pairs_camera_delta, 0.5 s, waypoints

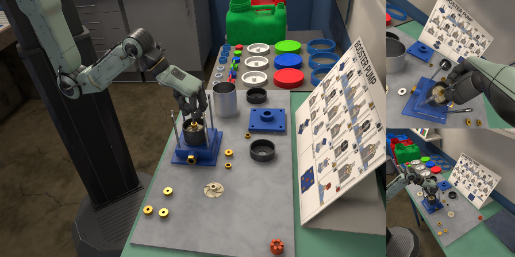R -4 -54 1017, 13 78 61, 92 14 -37, 14, tips 18 39 149, 31 73 150, 8 71 149, -13 49 73. Base. Camera 1548, -13 -78 -61

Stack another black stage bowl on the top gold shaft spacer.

position x=+34 y=-83 z=-7 rotation rx=+0.1 ry=-0.2 rz=+0.2 grip=+38 thumb thumb_x=+1 thumb_y=-19 thumb_z=+0 index index_x=+0 index_y=+20 index_z=+0 middle middle_x=+1 middle_y=+21 middle_z=+0 ring ring_x=+0 ring_y=-1 ring_z=+6 | base forward=+0 left=+0 turn_left=+0.0
